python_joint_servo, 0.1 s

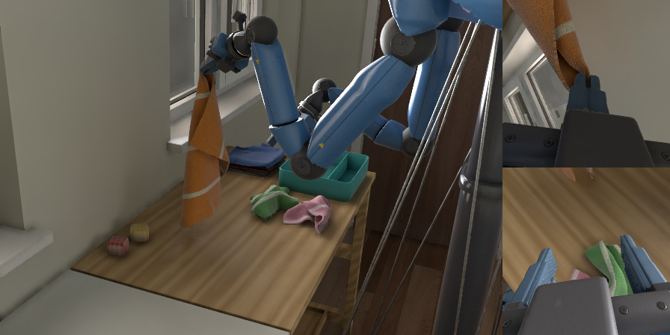R joints 5 -3 118 39 -91 -54, 480 -111 238, 37 60 -71, 85 -52 0, 79. L joints 0 26 134 17 -103 133, 592 150 517, 80 -28 -53, 58 61 55, 4. Torso joints 757. Base. Camera -154 1469 875, 39 -84 -39, -90 -43 4
right.servo_j([0.092, -0.059, 2.065, 0.685, -1.590, -0.948])
right.gripper.move(0.079)
left.servo_j([-0.006, 0.451, 2.343, 0.291, -1.801, 2.326])
left.gripper.move(0.004)
torso.move(0.757)
base.move(0.000, 0.000, 0.000)

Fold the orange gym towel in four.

right.gripper.move(0.080)
left.servo_j([-0.006, 0.451, 2.344, 0.292, -1.801, 2.330])
left.gripper.move(0.001)
